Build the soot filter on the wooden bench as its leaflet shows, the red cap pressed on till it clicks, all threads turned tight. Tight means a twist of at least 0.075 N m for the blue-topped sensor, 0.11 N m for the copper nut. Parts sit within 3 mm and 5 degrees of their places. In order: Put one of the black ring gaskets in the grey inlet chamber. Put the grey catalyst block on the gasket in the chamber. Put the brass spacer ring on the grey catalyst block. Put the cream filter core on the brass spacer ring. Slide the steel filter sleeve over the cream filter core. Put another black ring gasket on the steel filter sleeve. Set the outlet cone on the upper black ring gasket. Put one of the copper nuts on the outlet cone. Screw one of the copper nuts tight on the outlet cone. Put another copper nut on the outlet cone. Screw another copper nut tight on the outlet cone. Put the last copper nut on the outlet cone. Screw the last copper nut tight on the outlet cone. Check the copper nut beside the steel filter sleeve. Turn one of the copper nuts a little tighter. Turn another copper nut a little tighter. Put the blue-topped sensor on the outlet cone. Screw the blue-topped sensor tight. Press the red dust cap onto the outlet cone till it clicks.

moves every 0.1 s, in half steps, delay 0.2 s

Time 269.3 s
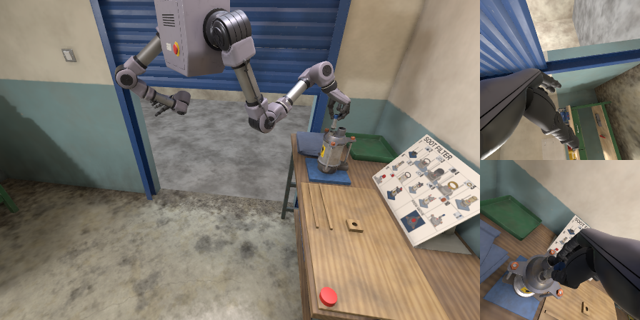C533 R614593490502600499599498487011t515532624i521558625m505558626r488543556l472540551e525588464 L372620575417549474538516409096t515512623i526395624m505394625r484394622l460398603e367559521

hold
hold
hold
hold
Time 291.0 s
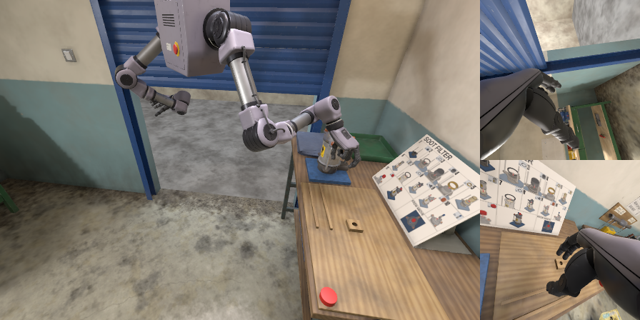C533 R606618431501600500569500427057t515510624i524583625m505583625r489540566l473538559e519575404 L372620575417549474538516409096t515512623i526395624m505394625r484394622l460398603e367559521

R468548379500520500500
R460544377500520500500
R455538378500522500500
R447534376500522500500
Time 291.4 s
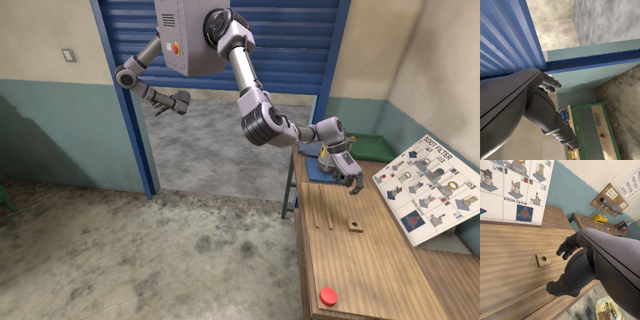C533 R600630403500600500556500417057t515510624i524583625m505583625r489540566l473538559e518552381 L372620575417549474538516409096t515512623i526395624m505394625r484394622l460398603e367559521

R443528381500522500500
R438526385501522502500
R436526382499522503500
R436526382498522501500
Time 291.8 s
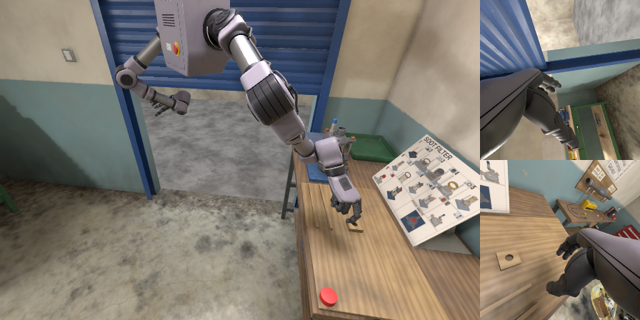C533 R590637380501600500545500411057t515510624i524583625m505583625r489540566l473538559e521536375 L372620575417549474538516409096t515512623i526395624m505394625r484394622l460398603e367559521

R438526385500522500500
R437526383500522500500
R436526382498522501500
R434526383498522501500
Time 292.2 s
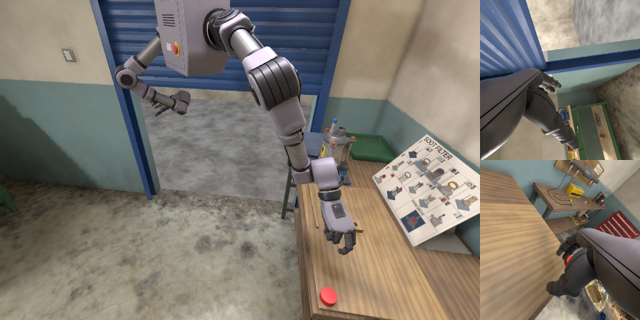C533 R576643353500600501529501404057t515510624i524583625m505583625r489540566l473538559e518530372 L372620575417549474538516409096t515512623i526395624m505394625r484394622l460398603e367559521

R442526394498520501500
R462534427500514500500
R481544465
R493532493
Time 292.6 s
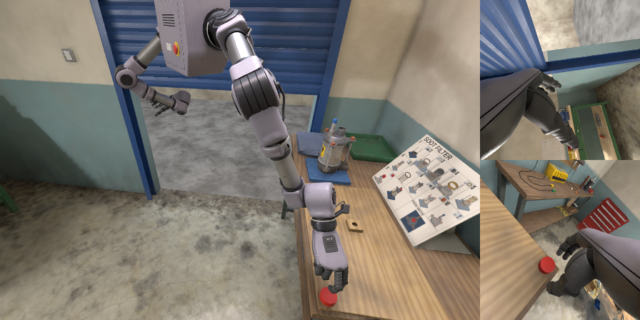C533 R565648332499600500515501401057t515510624i524583625m505583625r489540566l473538559e510536372 L372620575417549474538516409096t515512623i526395624m505394625r484394622l460398603e367559521

R498514501497500499500
hold
hold
hold
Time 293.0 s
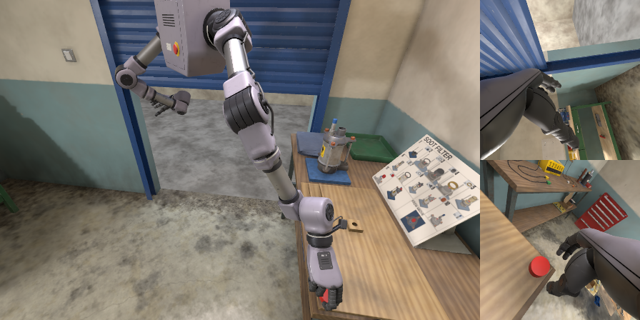C533 R562653327500600500513500401057t515510624i524583625m505583625r489540566l473538559e506546375 L372620575417549474538516409096t515512623i526395624m505394625r484394622l460398603e367559521

hold
R514516500
R528530502
R533538506
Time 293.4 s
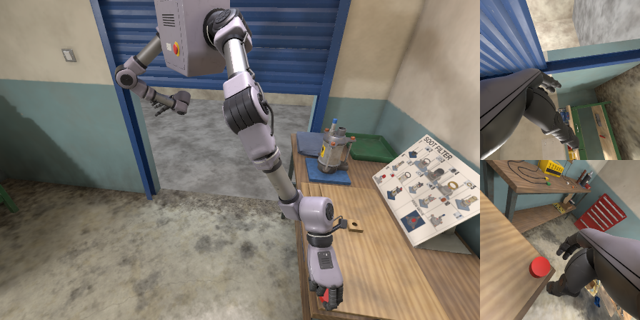C533 R562654328500600500513500401057t515510624i524583625m505583625r489540566l473538559e506546375 L372620575417549474538516409096t515512623i526395624m505394625r484394622l460398603e367559521

R527534504
R516534501
R506530501
R500518500
